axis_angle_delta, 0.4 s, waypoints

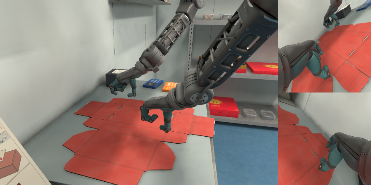R 227 -129 903, 19 9 -98, 89 40 21, 28, tips 16 17 107, 16 76 108, 6 44 75, -10 40 67. L 46 90 902, 19 -7 -98, -89 40 -21, 28, tips 16 -17 106, 16 -76 107, 6 -44 75, -10 -40 66. Base. Camera -61 703 1254, 23 -91 -35, -97 -24 0

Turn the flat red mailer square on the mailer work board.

right position: 10.0 -1.7 -0.6; rotation: -0.22 0.08 -0.97 1.9; thumb: 0.0 0.0 0.0; index: 0.0 0.0 0.0; middle: 0.0 0.0 -0.1; ring: 0.0 0.0 -0.1
left position: -8.9 -4.0 -0.6; rotation: 0.00 -0.04 1.00 1.7; gripper: 2.8; thumb: 0.0 0.0 0.0; index: 0.0 0.0 0.0; middle: 0.0 0.0 0.0; ring: 0.0 0.0 0.0
base: 0.0 0.0 0.0
